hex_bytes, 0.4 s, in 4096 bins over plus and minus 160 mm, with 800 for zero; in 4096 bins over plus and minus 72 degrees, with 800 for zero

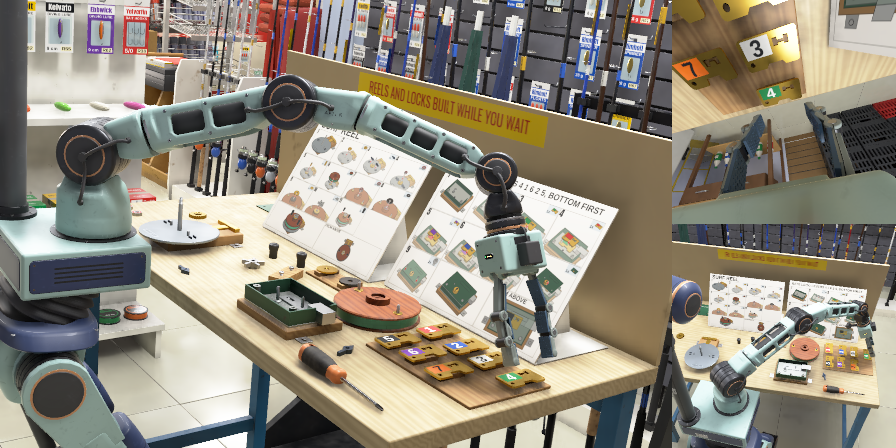R 355 549 1352, 25 90 -37, 82 0 57, 72. Base. Camera 1480, 3 27 96, 100 -9 0

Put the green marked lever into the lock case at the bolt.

82780385E7FB7FB7FB79F800800800
